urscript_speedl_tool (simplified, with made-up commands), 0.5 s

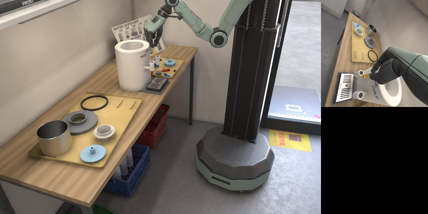R -62 587 1547, -11 98 13, -79 -1 -62, 0, tips 19 45 148, 22 65 150, 8 54 75, -13 52 67. Base. Camera 1683, -2 55 83, 100 4 0

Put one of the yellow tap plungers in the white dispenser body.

speedl(in_tool([0.013, 0.032, 0.041, -0.01, 0.00, -0.02]), a=5)
rq_move(255)
set_thumb([0.000, 0.000, 0.000])
set_index([0.000, 0.000, 0.000])
set_middle([0.000, 0.000, 0.000])
set_ring([0.000, 0.000, 0.000])
set_base([0.000, 0.000, 0.000])
